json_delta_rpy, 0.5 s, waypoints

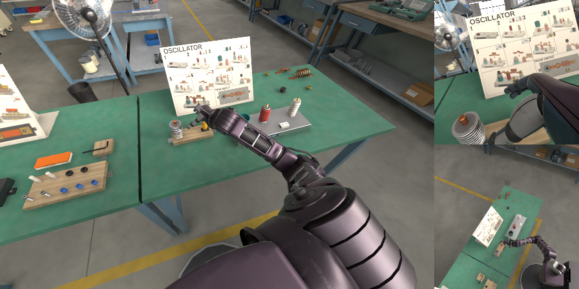R 560 -218 963, 54 55 -64, 71 -71 0, 75, tips 13 -5 105, 20 83 106, 5 83 106, -9 34 55, -18 33 50. Base. Head -32 52. Camera 115 -48 1399, 52 -32 -79, -53 -85 0

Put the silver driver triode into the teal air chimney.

{"arm": {"position": {"x": -0.5, "y": 2.1, "z": 1.3}, "rotation": {"roll": -0.4, "pitch": -0.1, "yaw": 0.0}, "grip": 0.94, "thumb": {"thumb_x": 0.1, "thumb_y": 0.1, "thumb_z": 0.0}, "index": {"index_x": 0.0, "index_y": 0.6, "index_z": -0.9}, "ring": {"ring_x": 0.0, "ring_y": 0.2, "ring_z": 0.0}, "little": {"little_x": 0.3, "little_y": 0.0, "little_z": -0.3}}, "base": {"forward": -2.0, "left": 17.3, "turn_left": 0.2}}
